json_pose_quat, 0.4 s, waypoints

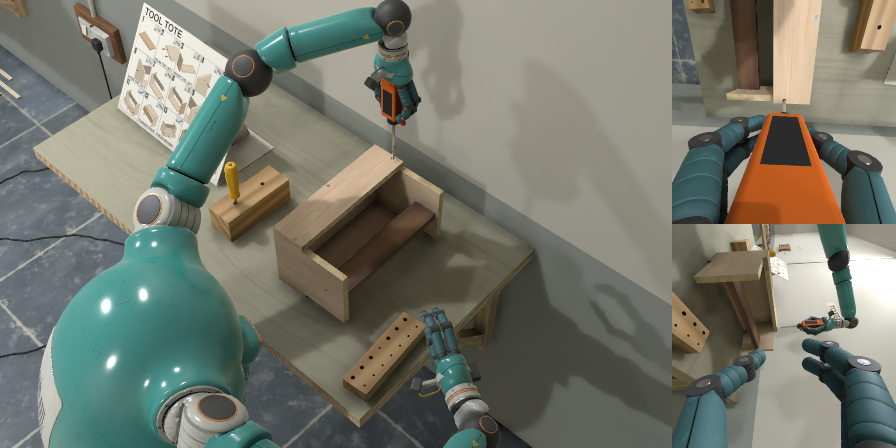R 504 -90 217, -2 100 1, 0 -1 100, 40, tips 0 -29 146, 12 28 147, -12 28 146. L 581 385 331, 3 1 -100, -52 86 -1, 35, tips 0 26 144, 12 -26 146, -12 -26 146. Base. Camera 120 -968 1605, 15 64 -76, 96 -27 -3
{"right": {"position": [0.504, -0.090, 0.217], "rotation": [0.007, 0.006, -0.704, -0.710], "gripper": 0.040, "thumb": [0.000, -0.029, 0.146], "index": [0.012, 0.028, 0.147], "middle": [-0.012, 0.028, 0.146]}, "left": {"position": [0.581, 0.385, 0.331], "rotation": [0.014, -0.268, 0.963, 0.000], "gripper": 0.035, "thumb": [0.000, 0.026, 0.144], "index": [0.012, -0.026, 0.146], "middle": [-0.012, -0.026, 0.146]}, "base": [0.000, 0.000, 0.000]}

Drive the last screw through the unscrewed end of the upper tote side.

{"right": {"position": [0.503, -0.091, 0.218], "rotation": [0.007, 0.010, -0.705, -0.709], "index": [0.012, 0.029, 0.146]}, "left": {"position": [0.580, 0.385, 0.328], "rotation": [0.012, -0.268, 0.963, -0.003], "gripper": 0.020, "thumb": [0.000, -0.010, 0.127], "index": [0.012, 0.003, 0.135], "middle": [-0.012, 0.004, 0.134]}}
